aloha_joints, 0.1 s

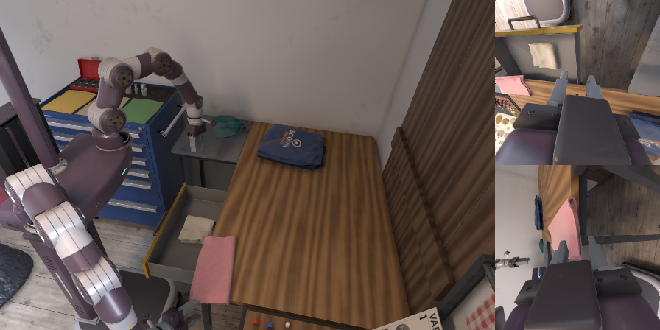R joints 33 97 13 58 -99 -68 81, 486 -218 814, 44 81 -39, 16 -50 -85, 40. L joints 57 27 51 75 17 39 94, 288 461 967, 6 -25 -97, 26 94 -22, 37. Torso joints 841. Base. Camera 717 -688 1865, -12 76 -64, 98 18 3
[0.994, 0.464, 0.892, 1.301, 0.295, 0.684, 1.640, 0.39, 0.570, 1.695, 0.219, 1.011, -1.729, -1.194, 1.412, 0.43, 0.841, 0.000, 0.000, 0.000]

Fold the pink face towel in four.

[0.999, 0.466, 0.878, 1.288, 0.194, 0.655, 1.623, 0.41, 0.572, 1.782, 0.168, 0.937, -1.735, -1.258, 1.581, 0.44, 0.841, 0.000, 0.000, 0.000]
